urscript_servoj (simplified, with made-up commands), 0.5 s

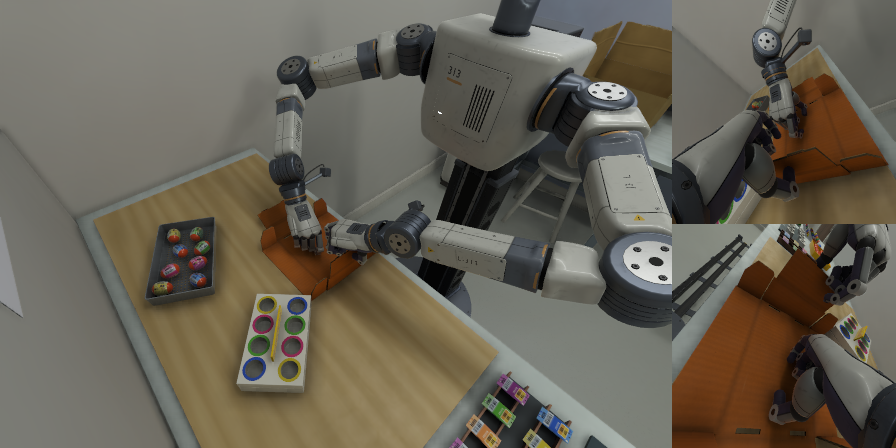R joints 66 47 -95 98 94 -39 -39, 486 -119 8, 1 0 -100, 17 98 0, 29, tips 16 17 107, 16 77 107, 6 43 74, -10 40 66, -21 39 60. L joints 78 41 -104 111 68 -23 7, 473 4 94, 8 -22 -97, -33 92 -23, 30, tips 16 -15 107, 16 -77 107, 6 -43 74, -10 -41 67, -21 -39 59. Torso joints 732. Base. Camera 790 381 688, -43 -55 -71, -80 60 2
right: servoj([1.1593, 0.8195, -1.6518, 1.7095, 1.6324, -0.6816, -0.6830])
right: rq_move(179)
right: set_thumb([0.016, 0.017, 0.107])
right: set_index([0.016, 0.077, 0.107])
right: set_middle([0.006, 0.043, 0.074])
right: set_ring([-0.010, 0.040, 0.066])
right: set_little([-0.021, 0.039, 0.060])
left: servoj([1.3684, 0.7166, -1.8084, 1.9345, 1.1870, -0.4066, 0.1210])
left: rq_move(175)
left: set_thumb([0.016, -0.015, 0.107])
left: set_index([0.016, -0.077, 0.107])
left: set_middle([0.006, -0.043, 0.074])
left: set_ring([-0.010, -0.041, 0.067])
left: set_little([-0.021, -0.039, 0.059])
set_torso([0.732])
set_base([0.000, 0.000, 0.0000])

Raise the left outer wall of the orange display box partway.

right: servoj([1.1469, 0.8149, -1.6525, 1.6952, 1.6438, -0.6774, -0.7022])
right: rq_move(173)
right: set_thumb([0.017, 0.015, 0.107])
right: set_index([0.015, 0.078, 0.109])
right: set_little([-0.022, 0.039, 0.059])
left: servoj([1.3850, 0.7119, -1.8232, 1.9333, 1.1860, -0.3878, 0.1451])
left: rq_move(181)
left: set_thumb([0.016, -0.018, 0.106])
left: set_middle([0.006, -0.043, 0.075])
left: set_ring([-0.010, -0.040, 0.066])
left: set_little([-0.021, -0.040, 0.060])
set_base([0.000, 0.000, -0.0001])
